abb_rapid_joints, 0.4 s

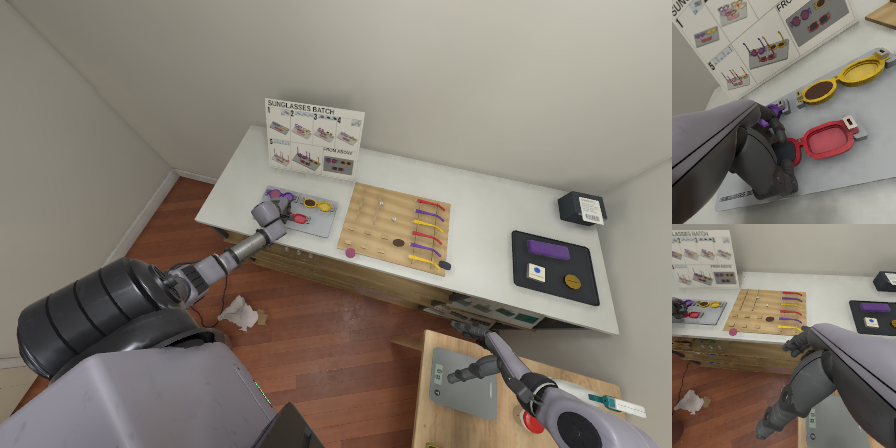R joints 9 31 117 -120 100 -158, 365 -174 1145, -43 37 -82, 90 28 -34, 96, tips 15 -12 123, 26 105 124, 5 106 125, -16 106 122, -40 102 103. L joints -13 26 81 -1 -44 57, 367 514 842, -1 -6 -100, -72 -69 5, 13, tips 16 -26 109, 23 -65 109, 5 -43 68, -12 -41 60, -27 -39 54. Torso joints 716. Base. Head 46 65. Camera 202 43 1727, 29 30 -91, 71 -70 0
T_ROB_R: MoveAbsJ [8.7,30.9,117.3,-119.8,100.3,-158.5], vmax, fine, tool0;
T_ROB_R: g_MoveTo 96.0;
T_ROB_R: Set_thumb [15.0,-12.1,123.1];
T_ROB_R: Set_index [25.9,105.4,124.4];
T_ROB_R: Set_middle [5.0,106.3,125.3];
T_ROB_R: Set_ring [-16.1,106.2,121.7];
T_ROB_R: Set_little [-39.7,102.0,103.2];
T_ROB_L: MoveAbsJ [-13.0,26.0,80.6,-1.5,-43.5,56.7], vmax, fine, tool0;
T_ROB_L: g_MoveTo 13.2;
T_ROB_L: Set_thumb [16.0,-26.1,108.7];
T_ROB_L: Set_index [22.5,-65.1,109.5];
T_ROB_L: Set_middle [5.0,-43.4,67.6];
T_ROB_L: Set_ring [-11.6,-41.4,59.6];
T_ROB_L: Set_little [-27.4,-38.8,54.2];
Set_torso [716.3];
Set_base [0.0,0.0,0.0];
Set_head [45.5,65.1];

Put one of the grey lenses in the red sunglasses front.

T_ROB_R: MoveAbsJ [8.7,31.0,117.3,-119.7,100.2,-158.5], vmax, fine, tool0;
T_ROB_R: Set_thumb [15.0,-12.0,123.1];
T_ROB_R: Set_ring [-16.1,106.2,121.8];
T_ROB_L: MoveAbsJ [-12.9,25.8,80.3,-1.7,-43.4,56.6], vmax, fine, tool0;
T_ROB_L: g_MoveTo 10.8;
T_ROB_L: Set_thumb [16.0,-27.0,108.8];
T_ROB_L: Set_index [22.5,-64.0,109.2];
T_ROB_L: Set_middle [5.0,-43.4,67.7];
T_ROB_L: Set_ring [-11.6,-41.4,60.6];
T_ROB_L: Set_little [-27.6,-38.7,54.3];
Set_base [0.1,0.1,0.0];
